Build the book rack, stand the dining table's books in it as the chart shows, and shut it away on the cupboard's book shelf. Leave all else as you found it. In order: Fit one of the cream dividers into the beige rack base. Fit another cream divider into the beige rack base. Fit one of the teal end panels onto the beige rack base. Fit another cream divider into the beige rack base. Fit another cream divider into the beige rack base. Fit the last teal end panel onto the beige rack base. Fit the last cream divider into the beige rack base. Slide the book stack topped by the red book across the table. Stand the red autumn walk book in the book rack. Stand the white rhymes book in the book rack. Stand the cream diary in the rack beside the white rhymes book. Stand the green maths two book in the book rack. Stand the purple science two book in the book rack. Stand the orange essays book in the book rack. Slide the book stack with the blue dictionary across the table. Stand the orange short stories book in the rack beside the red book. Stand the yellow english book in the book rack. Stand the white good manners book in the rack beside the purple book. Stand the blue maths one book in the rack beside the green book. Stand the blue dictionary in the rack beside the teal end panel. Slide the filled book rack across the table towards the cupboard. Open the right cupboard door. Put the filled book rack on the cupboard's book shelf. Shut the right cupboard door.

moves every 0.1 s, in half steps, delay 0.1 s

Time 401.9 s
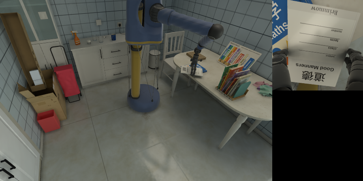C540 R676740642500600500480500402152t500397670i515601672m485600672e659592554

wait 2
Rt500503501i500497501m500500501
Rt500501500i500501500m500501500
Rt500499499i500502499m500501499
Rt500497498i500503498m500503497
Rt500496497i500503497m500504496
Rt500492494i500508493m500508494
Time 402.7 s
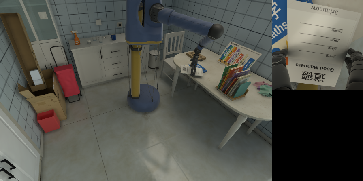C540 R676740641500600500481500402152t500395668i515604671m485601671e659592554

R498496503t500491493i500509493m500510493
Rt500494496
Rt500498498
Ri500501499
R496478500501500498500t500510508i500492506m500490508
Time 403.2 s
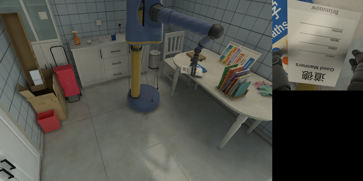C540 R676740642500600500481500402152t500386662i515613664m485611664e659592554

R487442499502502497500t500512509i500488508m500488509
R474430497509506492500t500512509i500489508m500488509
R460450494518510485500t500512508i500487509m500486509e419484415
R450474488525514480500t500511506i500488507m500486506
R445484487526516478500t500511504i500487505m500485504
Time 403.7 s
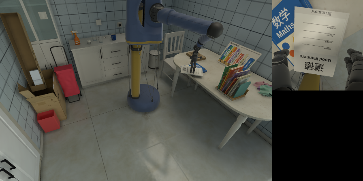C540 R672729641506600507477508403152t500400672i515600673m485598674e650587543

R442488488526516478500t500509502i500487503m500488501
R443490491526516478500t500505501i500490501m500488500
R441490490526516478500i500487500m500488500
R441488490526516478500t500505500i500488500m500488500
R441488490529516477500t500510500i500488500m500488500
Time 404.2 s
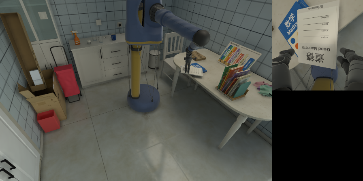C540 R659726638527593526468534412142t500413677i515580678m485576678e615595519

R441488487529516477500t500511500i500488500m500488500
R442490485527516476500t500510499i500488500m500488500
R442490488528516475500t500509499i500488500m500488500
R447490488525516475500t500509500i500488500m500488500
R453490490522514478500t500510500i500488500m500488500
